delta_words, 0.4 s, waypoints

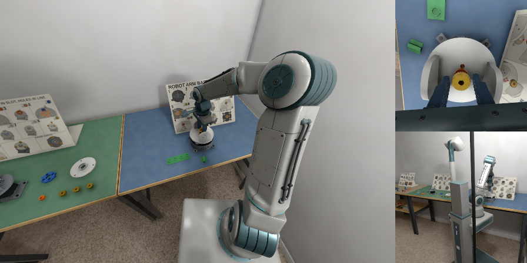R 23 528 492, 0 100 0, -50 0 87, 38. Base. Head 2 48. Camera 643, 0 74 67, 100 0 0

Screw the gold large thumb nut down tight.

R down 1 ccw 51 B500500500 E500499
